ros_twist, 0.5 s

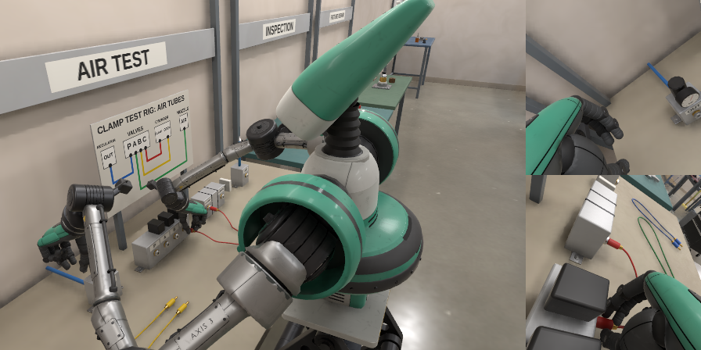R 536 -225 54, 6 0 -100, -26 -97 -2, 10, tips 14 34 124, 24 60 126, 6 58 124, -10 42 60, -21 39 55. L 502 242 253, 0 0 -100, -100 0 0, 24, tips 15 -27 124, 24 -66 125, 6 -66 125, -10 -41 66, -21 -39 60. Base. Camera -136 691 798, 37 -82 -44, -91 -41 1

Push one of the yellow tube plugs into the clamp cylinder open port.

right_twist: {linear: {x: -0.002, y: 0.000, z: 0.002}, angular: {x: 0.00, y: 0.00, z: 0.00}}
right_gripper: {position: 0.025}
right_thumb: {thumb_x: 0.000, thumb_y: -0.003, thumb_z: 0.000}
right_index: {index_x: -0.003, index_y: 0.000, index_z: -0.002}
right_middle: {middle_x: 0.000, middle_y: 0.002, middle_z: 0.000}
right_ring: {ring_x: 0.000, ring_y: -0.001, ring_z: 0.002}
right_little: {little_x: 0.000, little_y: -0.001, little_z: 0.007}
left_twist: {linear: {x: 0.000, y: 0.000, z: 0.000}, angular: {x: 0.00, y: 0.00, z: 0.00}}
left_gripper: {position: 0.024}
left_thumb: {thumb_x: 0.000, thumb_y: 0.000, thumb_z: 0.000}
left_index: {index_x: 0.000, index_y: 0.000, index_z: 0.000}
left_middle: {middle_x: 0.000, middle_y: 0.000, middle_z: 0.000}
left_ring: {ring_x: 0.000, ring_y: 0.000, ring_z: 0.000}
left_little: {little_x: 0.000, little_y: 0.000, little_z: 0.000}
cmd_vel: {linear: {x: -0.001, y: 0.000}, angular: {z: -0.001}}
